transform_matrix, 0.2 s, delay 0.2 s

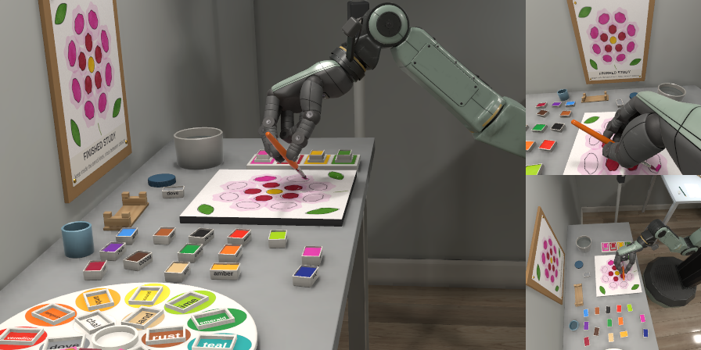R 639 176 88, 10 60 -80, 97 -24 -5, 6, tips 20 43 149, 31 66 150, 8 69 150, -14 52 68. Camera 356 1390 425, 25 -93 -29, -97 -24 -5
matrix: 0.219 0.970 0.103 0.639 0.768 -0.236 0.595 0.176 0.602 -0.051 -0.797 0.088; gripper: 0.006; thumb: 0.020 0.043 0.149; index: 0.031 0.066 0.150; middle: 0.008 0.069 0.150; ring: -0.014 0.052 0.068

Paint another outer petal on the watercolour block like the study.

matrix: 0.218 0.971 0.102 0.648 0.767 -0.235 0.596 0.190 0.603 -0.052 -0.796 0.089; gripper: 0.000; thumb: 0.024 0.061 0.143; index: 0.028 0.053 0.145; middle: 0.008 0.063 0.147; ring: -0.013 0.052 0.068
